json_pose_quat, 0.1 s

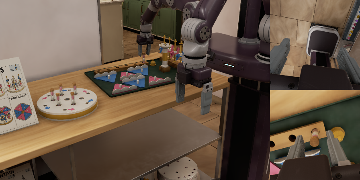R -80 -764 884, -5 -20 -98, -97 24 0, 44. L 439 167 1044, 0 0 -100, 0 -100 0, 94. Base. Camera 1074 770 1466, -53 -75 -40, -81 58 -2
{"right": {"position": [-0.080, -0.764, 0.884], "rotation": [0.081, 0.614, -0.782, 0.064], "gripper": 0.044}, "left": {"position": [0.439, 0.167, 1.044], "rotation": [0.001, -1.000, 0.000, 0.001], "gripper": 0.094}, "base": [0.000, 0.000, 0.000]}

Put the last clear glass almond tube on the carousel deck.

{"right": {"position": [-0.081, -0.768, 0.870], "rotation": [0.083, 0.614, -0.782, 0.066], "gripper": 0.034}}
